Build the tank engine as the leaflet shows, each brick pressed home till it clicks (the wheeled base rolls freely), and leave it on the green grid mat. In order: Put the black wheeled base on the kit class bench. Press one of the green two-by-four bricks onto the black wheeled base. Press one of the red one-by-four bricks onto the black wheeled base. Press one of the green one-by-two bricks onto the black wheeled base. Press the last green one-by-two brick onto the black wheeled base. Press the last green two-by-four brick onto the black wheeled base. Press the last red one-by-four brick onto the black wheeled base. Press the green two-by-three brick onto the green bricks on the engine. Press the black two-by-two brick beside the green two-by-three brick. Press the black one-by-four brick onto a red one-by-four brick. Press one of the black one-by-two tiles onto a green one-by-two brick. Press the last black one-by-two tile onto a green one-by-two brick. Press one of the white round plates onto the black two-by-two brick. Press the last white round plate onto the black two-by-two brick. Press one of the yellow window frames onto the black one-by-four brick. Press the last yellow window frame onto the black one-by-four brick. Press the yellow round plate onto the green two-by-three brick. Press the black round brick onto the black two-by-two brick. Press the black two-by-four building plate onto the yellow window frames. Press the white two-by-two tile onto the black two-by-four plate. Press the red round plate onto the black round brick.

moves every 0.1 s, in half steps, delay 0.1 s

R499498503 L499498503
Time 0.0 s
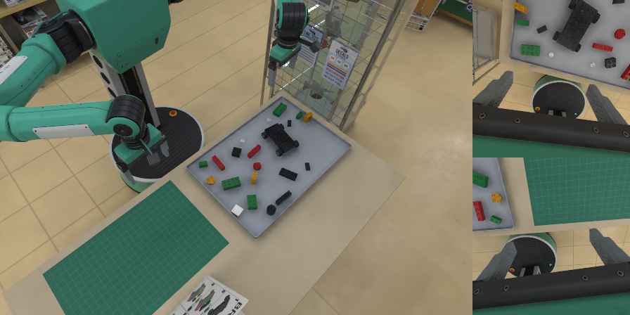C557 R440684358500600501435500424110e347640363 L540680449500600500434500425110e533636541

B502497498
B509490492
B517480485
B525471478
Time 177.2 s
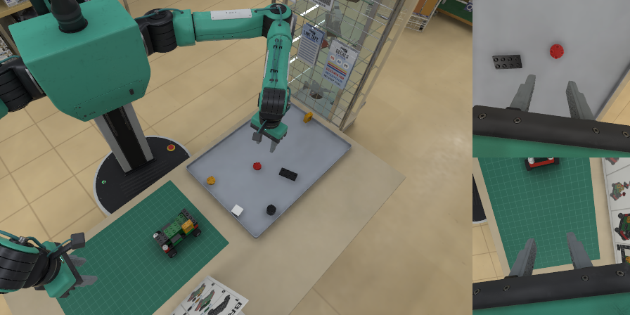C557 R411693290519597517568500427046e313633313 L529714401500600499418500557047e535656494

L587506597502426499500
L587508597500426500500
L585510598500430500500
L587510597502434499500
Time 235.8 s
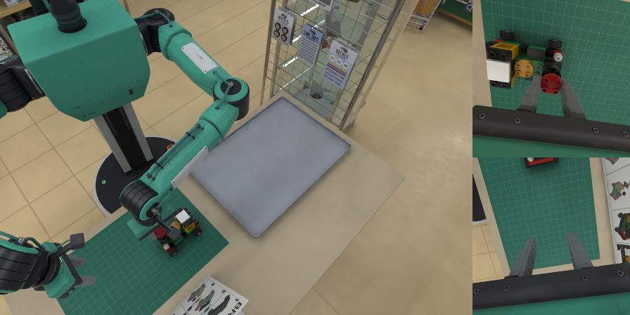C557 R411693290519597517568500427046e313633313 L446716322500600500426500433031e497657399

L503512503
L501508504
L501506502
L501504502
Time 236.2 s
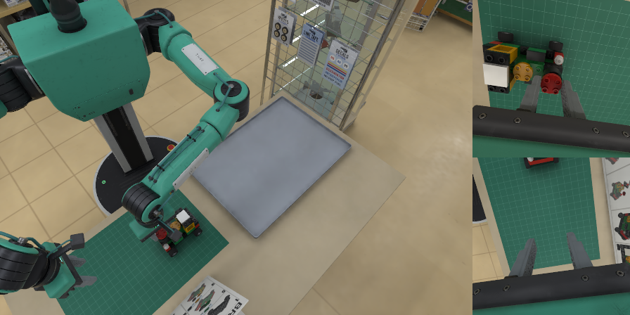C557 R411693290519597517568500427046e313633313 L446719322500600500426500433031e497658400

L499506503
L499508503
L500512504500498500500
L500516504
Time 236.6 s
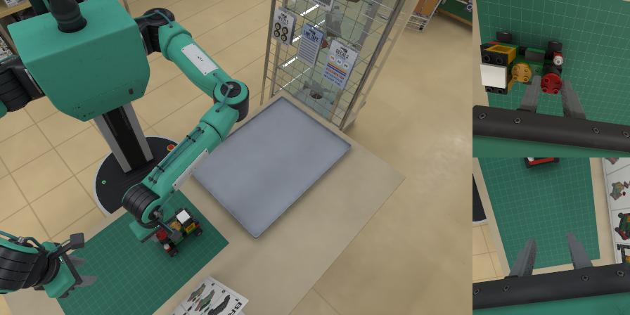C557 R411693290519597517568500427046e313633313 L446720321500600500426500433031e496659399

L500516504
hold
L500506504
L500500504
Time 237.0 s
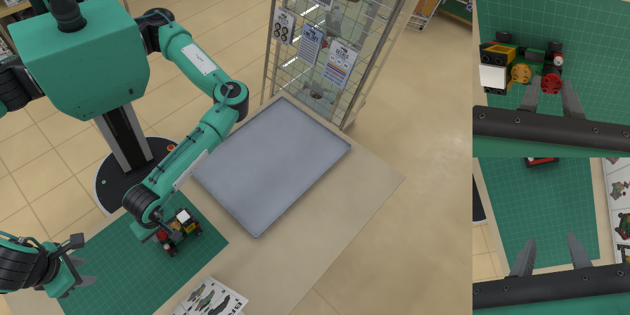C557 R411693290519597517568500427046e313633313 L446721321500600500426500432031e496659399

L500498504
hold
hold
hold
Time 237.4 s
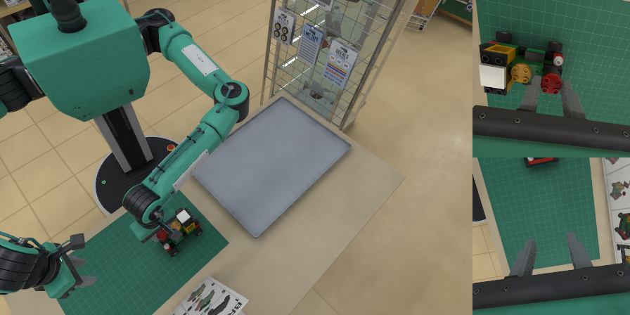C557 R411693290519597517568500427046e313633313 L446720322500600500426500432031e497659400

hold
L501500502500500500513
hold
hold
hold
